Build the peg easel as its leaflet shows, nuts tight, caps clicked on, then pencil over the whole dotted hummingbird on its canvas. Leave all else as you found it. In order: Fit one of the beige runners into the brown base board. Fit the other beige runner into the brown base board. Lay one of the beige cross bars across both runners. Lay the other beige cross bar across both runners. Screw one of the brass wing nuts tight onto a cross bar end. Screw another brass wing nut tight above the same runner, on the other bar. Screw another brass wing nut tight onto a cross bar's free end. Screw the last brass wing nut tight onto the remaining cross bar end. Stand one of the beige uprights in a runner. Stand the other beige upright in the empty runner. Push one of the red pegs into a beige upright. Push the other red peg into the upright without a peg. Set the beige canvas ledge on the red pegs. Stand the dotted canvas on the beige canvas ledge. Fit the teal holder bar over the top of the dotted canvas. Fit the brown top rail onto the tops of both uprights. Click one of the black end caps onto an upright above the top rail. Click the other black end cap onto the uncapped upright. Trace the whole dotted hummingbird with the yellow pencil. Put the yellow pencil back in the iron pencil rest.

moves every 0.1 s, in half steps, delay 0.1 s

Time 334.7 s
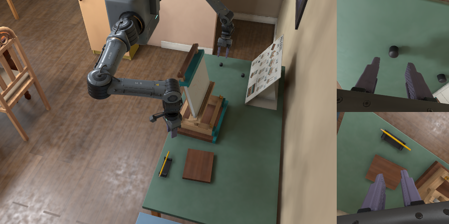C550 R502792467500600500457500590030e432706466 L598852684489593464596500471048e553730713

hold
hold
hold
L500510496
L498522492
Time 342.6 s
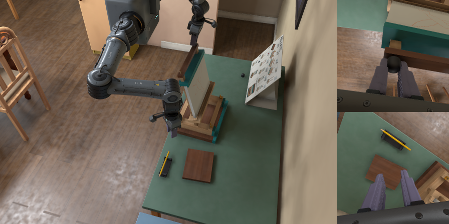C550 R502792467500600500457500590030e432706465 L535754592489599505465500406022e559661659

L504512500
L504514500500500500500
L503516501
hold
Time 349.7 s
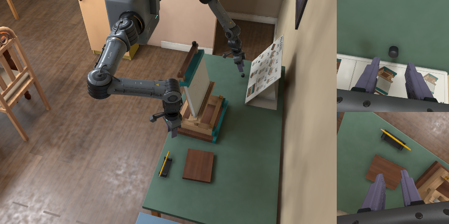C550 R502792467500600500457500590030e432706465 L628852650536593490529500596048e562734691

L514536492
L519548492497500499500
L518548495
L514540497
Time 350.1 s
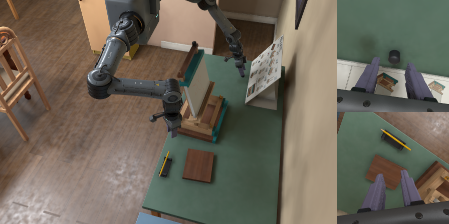C550 R502792467500600500457500590030e432706465 L631861649536593489529501596048e561740684

L511526496
L505516497
L503506501
hold
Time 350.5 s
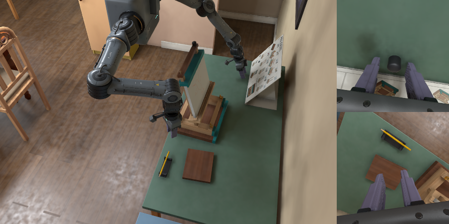C550 R502792467500600500457500590030e432706465 L633866648536593488529501596048e559747676

hold
L502500499502500499460
L500500500502500499460
L500500500500500500460
hold
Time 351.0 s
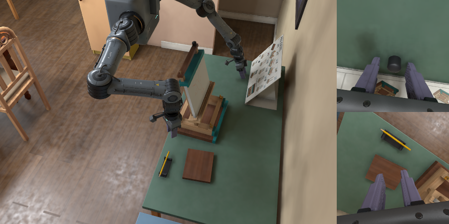C550 R502792467500600500457500590030e432706465 L633866648536593489529500596048e559747675

L500500500500500500460
L499500498500500500472
L500500500
hold
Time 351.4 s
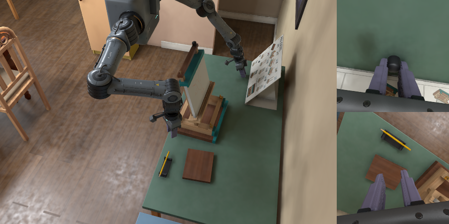C550 R502792467500600500457500590030e432706465 L633866649536593489529500596022e559747676

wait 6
L499500503
hold
hold
hold
L499486498
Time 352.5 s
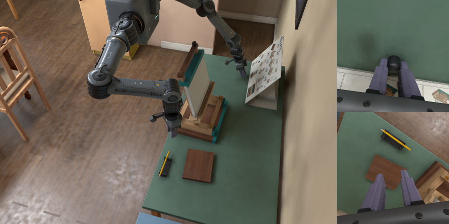C550 R502792467500600500457500590030e432706465 L633866649536593489529500596022e559747676

L499468498500502500500
L496442497500506500500e521444548
L491420491503512501500
L482404485505516502500
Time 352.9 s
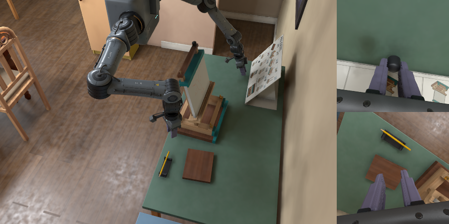C550 R502792467500600500457500590030e432706465 L633859648536592488531500595022e561741682

L478400480506520503500
L473398476505522504500e512422539
L471398472504522503500e506424536
L468400470505522502500e501432531
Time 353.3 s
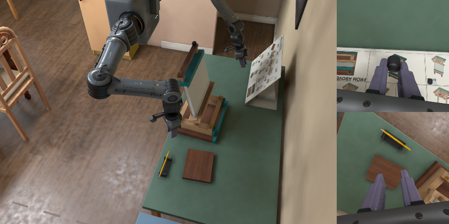C550 R502792467500600500457500590030e432706466 L628837644533593487544497590022e564723694

L466404466505524502500e501438522
L462406464505524502500e500442516
L458406461505524502500e498448513
L456410458505524502500e500450504
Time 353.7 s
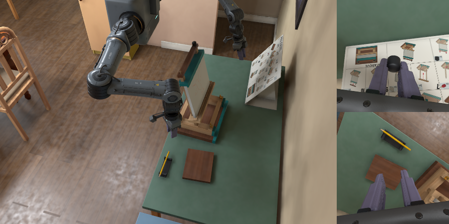C550 R502792467500600500457500590030e432706466 L620816637531594485559494581022e564709700

L453414455504526503500e500450500
L449416453504526503500e500450496
L447418449505526502500
L444424444505526502500
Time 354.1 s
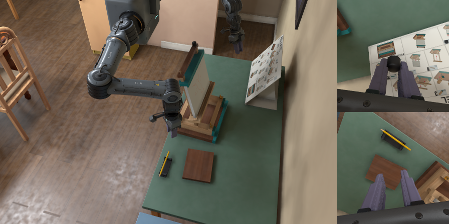C550 R502792467500600500457500590030e432706465 L610796628527595482573492568022e564698701

L442426445504526503500
L440430444504526503500
L438434441504528500500
L434438438504528500500e505456459
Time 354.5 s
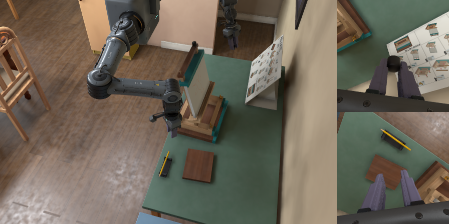C550 R502792467500600500457500590030e432706465 L597780616522596481585490552022e564689696

L433440436503528501500e503454455
L433442436503528501500e503460455
L430446435502528499500e501464452
L427452433502528499500e500464445
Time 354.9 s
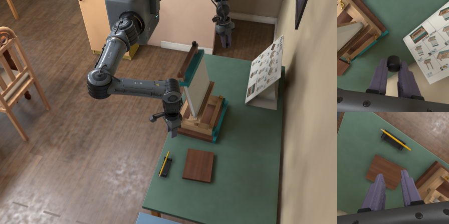C550 R502792467500600500457500590030e432706465 L583766602519596479594489532022e565680687

L428454430503530501500e500466441
L428458430500530500500e496468438
L428462430500530500500
L425466429502532499500
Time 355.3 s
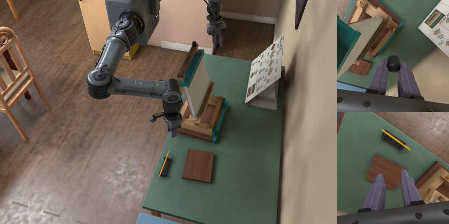C550 R502792467500600500457500590030e432706465 L567756587514596476599488510022e565672674

L424468428501532497500
L421472427499532498500e485474431
L421476427499534498500e481476428
L421480427499536498500e478482426
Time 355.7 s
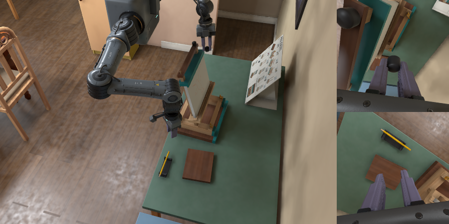C550 R502792467499600500457500590030e432706465 L550749571510596474598486486022e562667658

L420484425499536498500e476486427
L420488425496538497500e473490426
L420492425495542496500e471494427
L420500425495546496500e468498429
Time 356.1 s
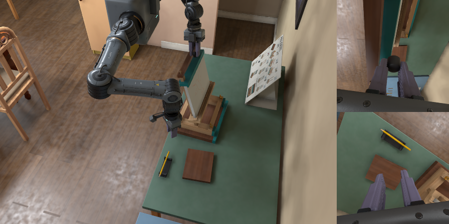C550 R502792467500600500457500590030e432706465 L532745554504596472590484459022e557663641

L424508428495550496500
L435512440494548494500
L449514453493542495500
L472510474495526498500
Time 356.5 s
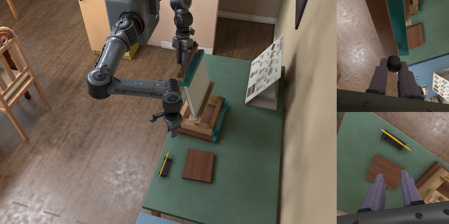C550 R502792467499600500457500590030e432706465 L516746539497595469569479431022e549663626

L492504493
hold
hold
L504504500
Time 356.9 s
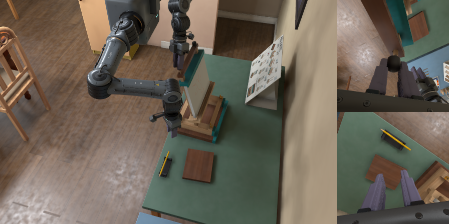C550 R502792467500600500457500590030e432706466 L512748536494594467560477424022e548665624

L506506499
L506506499
L504506498
L504506498
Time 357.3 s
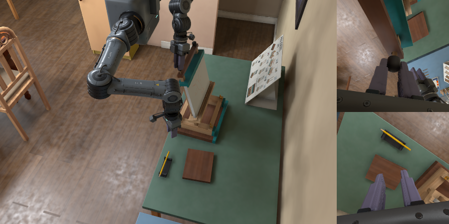C550 R502792467500600500457500590030e432706465 L513749535494594467560477424022e549665624

L502506499
L502508499
L502510499
L502508499
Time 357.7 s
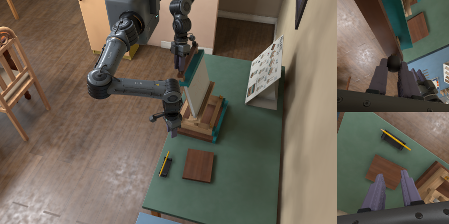C550 R502792467500600500457500590030e432706465 L513750535494594467560477424022e549666623

hold
L503502501
hold
hold
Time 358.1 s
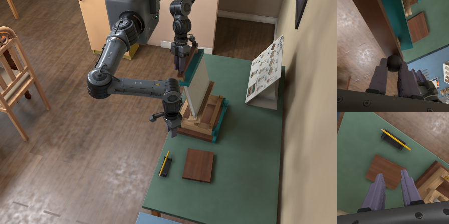C550 R502792467500600500457500590030e432706466 L514751535494594467560477424022e549667623

L500500500
hold
L500502500
L502504499
L502508499
L502510499
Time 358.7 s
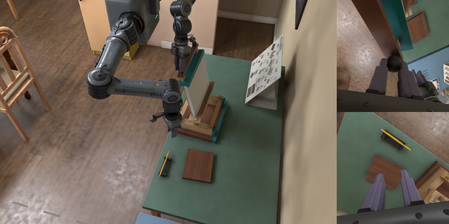C550 R502792467500600500457500590030e432706465 L514752535494594467561477424022e549667623

L504510498
L504512500
L504514500
L505516502
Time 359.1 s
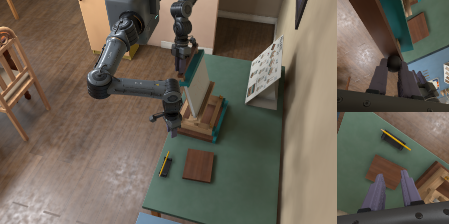C550 R502792467500600500457500590030e432706466 L514753535493594467561477424022e550668623

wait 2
L505520502
L507524501
L508528502
L508532502
hold
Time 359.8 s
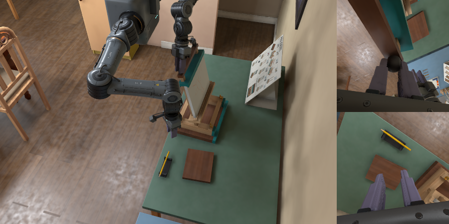C550 R502792467500600500457500590030e432706465 L514753534493594466560477424022e550668623

L510532501
L511532503
hold
L509534504
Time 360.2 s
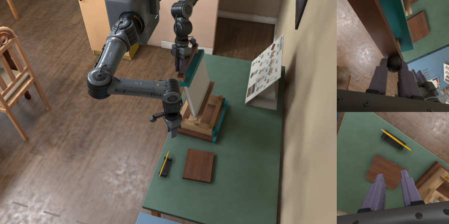C550 R502792467499600500457500590030e432706465 L514753534493594466560477424022e550669623

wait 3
R495528503490490503500 L507526505
R489560504480478509500 L506516506
R485586506474470514500 L503506505
R484600504468464517500 L501498502501500497516
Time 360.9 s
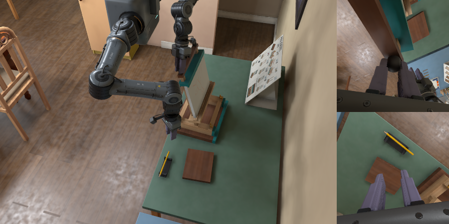C550 R501798467497600493450505586030e435706465 L514753535493594466561477424022e550669623

R481606503466462521500 L500496500
R480606504467462523500e611526499 L501494502
R481604503468462524500 L500484504
R483602502467464527500e626570527 L503472510
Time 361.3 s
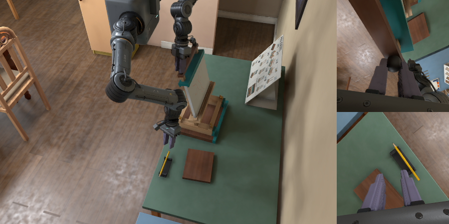C550 R497821468487593467426513566030e455710464 L514753535494594467560477424029e550668623

R481604506469466531500 L508460519497508499500
R481602508473468533500 L514452522491518500500
R485586506477474529500 L527456524483530498500
R489566504481480524500 L535466526477542496500
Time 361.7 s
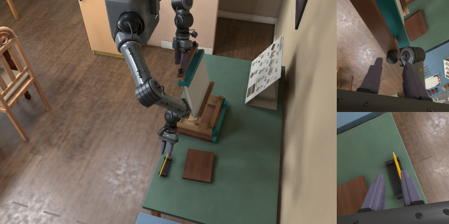C550 R493844469479579442409507542030e483729473 L516744538492593464555474421038e552664630

R492536502489488513500 L544474531472548495500e542510598
L554480536469548494540
R501500497 L561486540468548492540
L568492545467546490540
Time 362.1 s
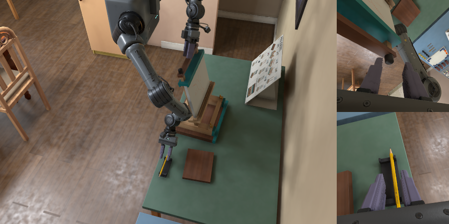C550 R491853469477571433405500532030e491740482 L526738545481585451525456414038e561666650

L574498551466544489540
L576502552464542488540
L577510553463540486540e505544597
L580516554462538484527e499542585
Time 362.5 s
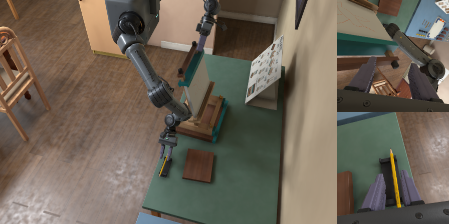C550 R491853469477571433405500532030e491740482 L541737556469573439493434425067e566676674

L579522553461536483500e497548574
L577530553461534483500e496550564
L574536553461532483500e496546550
L571542550460530481500e497544536
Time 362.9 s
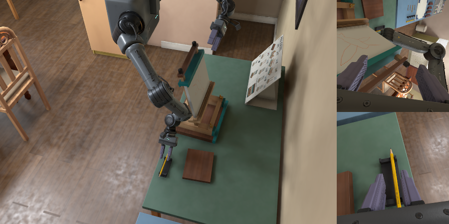C550 R491853469477571433405500532030e491740482 L559742568459558430466419453094e566686691

L569550547457526480500e498546526
L566556546457524480500
L560564543456524478500
L554570536456520478500
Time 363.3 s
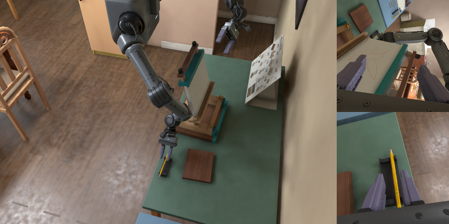C550 R491853469477571433405500532030e491740482 L574752579451541423448416488094e565696697

L547580531456518478500
L538582527457516480500
L527568520466512484500
L516548512478506489500
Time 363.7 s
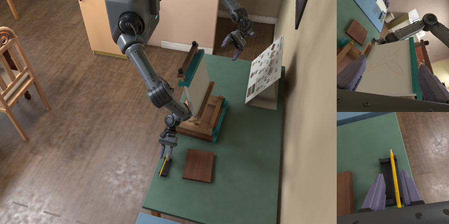C550 R491853469477571433405500532030e491740482 L585769586444524420436427523094e567712693

L509524504488502495500
R500500500
hold
hold
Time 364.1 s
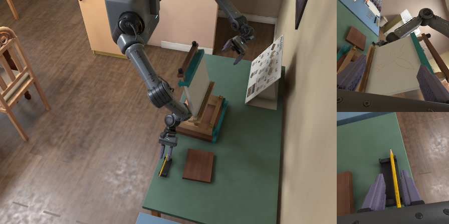C550 R491853469477571433405500532030e491740482 L587775588443517420433434533094e566720690

R499508494
R494516485
R490528474501500502500e481514499
R487538464e468522495
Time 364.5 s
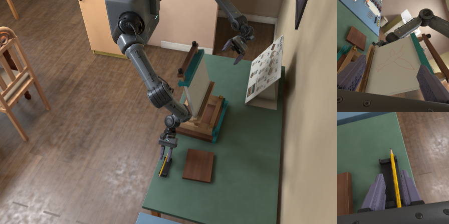C550 R491854468477571433405500533030e490740482 L587775588443518420433433533094e566719690

R487536464e466524496
R488530470500500500500
R494520481
R499512489
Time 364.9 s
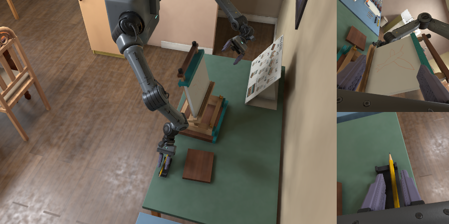C550 R488862460476571433406499533030e484745482 L587775588443518420433433533094e566719690

R498506496
hold
R500500500
R502500499500500500470
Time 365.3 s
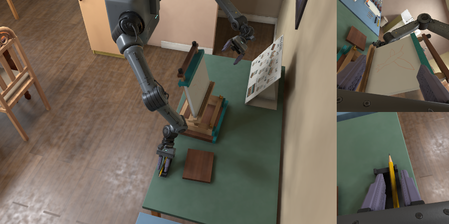C550 R487864459476571433406499533030e484745482 L587775588443518420433433533094e566719690

hold
hold
hold
hold
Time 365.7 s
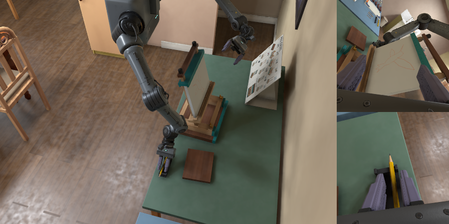C550 R488864459476571433406499533022e484745482 L587775588443518420433433533094e566719690

hold
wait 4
R498500501
hold
hold
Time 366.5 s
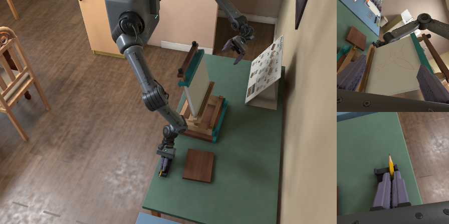C550 R488864459476571433406499533006e484745482 L587775588443518420433433533094e566719690

R499500498
hold
hold
R500490500
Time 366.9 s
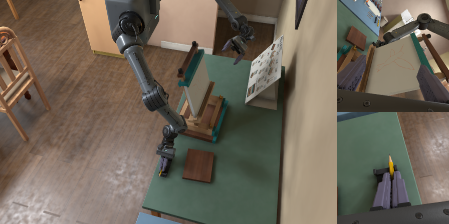C550 R487864459476571433406499533006e484745482 L587775588443518420433433533094e566719690

R501478502
R504460500 L500500500
R511442499
R524426498500502500500
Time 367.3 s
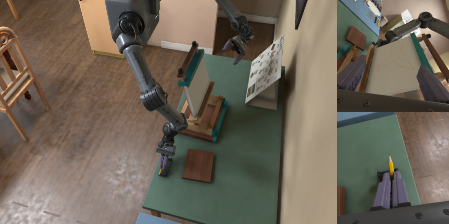C550 R488859459476571433406499533006e483742479 L587775588443518420433433533094e566719690

R538416499502504499500
R549412505506506499500
R551412511508508498500e506444481
R554414519512512498500e521436488
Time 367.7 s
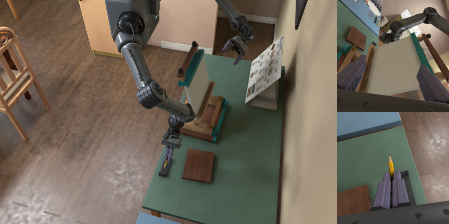C550 R497839460476573437407499536006e480731474 L587775588443518420433433533094e566719690

R556416527514516497500e531428494
R555418534515518499500e539422501
R555424543517518498500e547422511
R556428552518520499500e548426517
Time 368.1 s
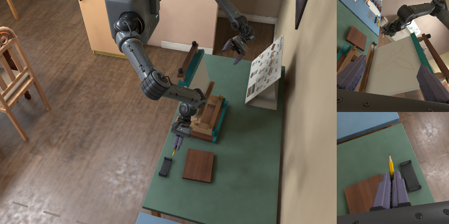C550 R508820466471580448411497546006e486716472 L587775588443518420433433533094e566719690

R556432561516522500500e551432522
R555440568516524500500e555436534
R555448575517526502500e556442540
R553452580517528502500e555440545
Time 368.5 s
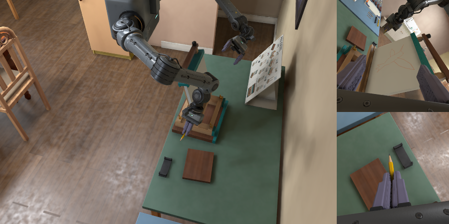C550 R520806480464586464420491559006e497700477 L587775588443518420433433533094e566719690

R552458586517530502500e552448549
R550464591515530503500e548472547
R548470597516532505500e542482543
R547476598516534505500e540490544
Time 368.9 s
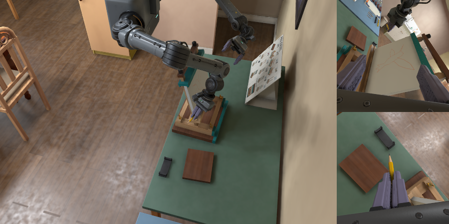C550 R532797499456588483436482574006e508690487 L587775588443518420433433533094e566719690

R547478598515536506500e536500540
R546482600515540506500e533500539
R545486603515542507500e531510536
R545490603516546509500e524528523
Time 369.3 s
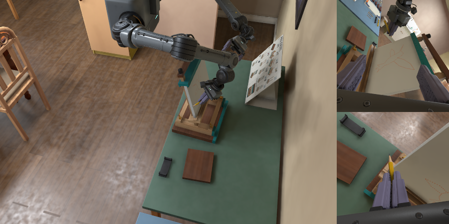C550 R542792521451587507460471587006e517689497 L587775588443518420433433533094e566719690

R545492603516550509500e517536518
R545494599517552511500e511528512
R542494589517550511500
R538492570515544510500
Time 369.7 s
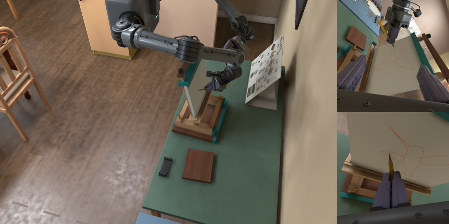C550 R552790543452580535497458591006e521695501 L587775588443518420433433533094e566719690

R529496548512536509500
R515498524507522505500
R504500507
R500500500
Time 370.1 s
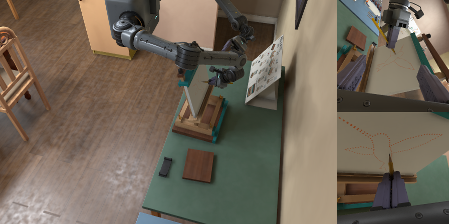C550 R557789552457574551519452586006e521702500 L587775588443518420433433533094e566719690

hold
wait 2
R498500501
R495502503
R491502505
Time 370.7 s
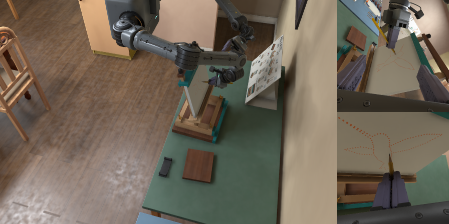C550 R557790552457575551519452586006e520702499 L587775588443518420433433533094e566719690

R488504507
R487504505
R489502504
R490502503
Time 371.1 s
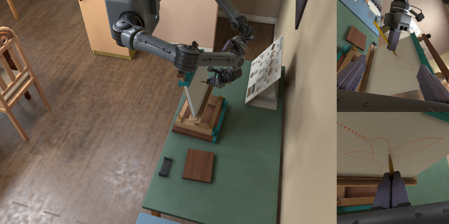C550 R554790553457575551519452586006e519703497 L587775588443518420433433533094e566719690

R493502504
R495502503
hold
R496502502
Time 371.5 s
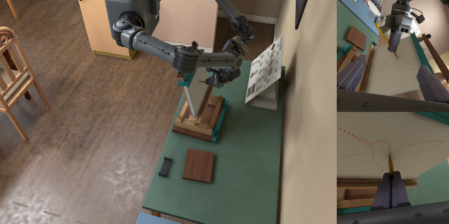C550 R553791554457575551519452586006e518703496 L587775588443518420433433533094e566719690

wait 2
R496494509
R497486515
R498480522
R497480524
